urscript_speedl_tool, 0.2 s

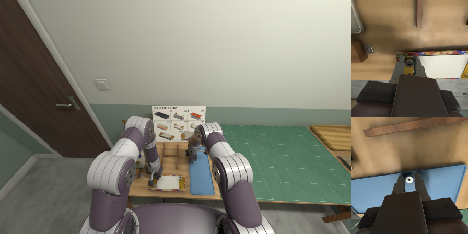R 115 868 457, 1 100 -1, -1 1 100, 27. L -124 846 332, -1 100 -1, 97 1 -26, 25. Base. Camera 890, 0 69 72, 100 0 0

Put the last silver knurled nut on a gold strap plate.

speedl(in_tool([0.000, 0.000, 0.000, 0.00, 0.00, 0.00]), a=5) # right
rq_move(255) # right
speedl(in_tool([0.000, 0.000, 0.000, 0.00, 0.00, 0.00]), a=5) # left
rq_move(188) # left
set_base([0.000, 0.000, 0.00])
